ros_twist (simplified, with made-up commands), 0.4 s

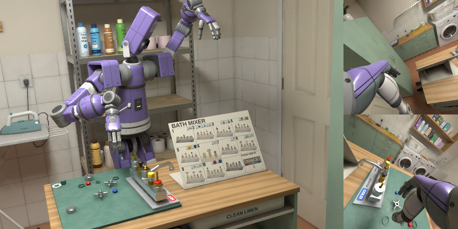R 373 -353 177, 0 0 -100, 82 -57 0, 50, tips 15 14 125, 24 79 125, 6 79 125, -10 40 66. L 349 280 616, 0 0 -100, -100 0 0, 96, tips 15 12 123, 21 -106 124, 4 -106 125, -13 -107 122. Base. Camera 1785 -1172 704, -75 61 -24, 64 76 -7

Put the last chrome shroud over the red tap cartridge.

right_twist: {linear: {x: -0.042, y: -0.047, z: -0.028}, angular: {x: 0.00, y: 0.00, z: -0.26}}
right_gripper: {position: 0.050}
right_thumb: {thumb_x: 0.000, thumb_y: 0.000, thumb_z: 0.000}
right_index: {index_x: 0.000, index_y: 0.000, index_z: 0.000}
right_middle: {middle_x: 0.000, middle_y: 0.000, middle_z: 0.000}
right_ring: {ring_x: 0.000, ring_y: 0.000, ring_z: 0.000}
left_twist: {linear: {x: 0.000, y: 0.000, z: 0.000}, angular: {x: 0.00, y: 0.00, z: 0.00}}
left_gripper: {position: 0.096}
left_thumb: {thumb_x: 0.000, thumb_y: 0.000, thumb_z: 0.000}
left_index: {index_x: 0.000, index_y: 0.000, index_z: 0.000}
left_middle: {middle_x: 0.000, middle_y: 0.000, middle_z: 0.000}
left_ring: {ring_x: 0.000, ring_y: 0.000, ring_z: 0.000}
cmd_vel: {linear: {x: 0.000, y: 0.000}, angular: {z: 0.000}}
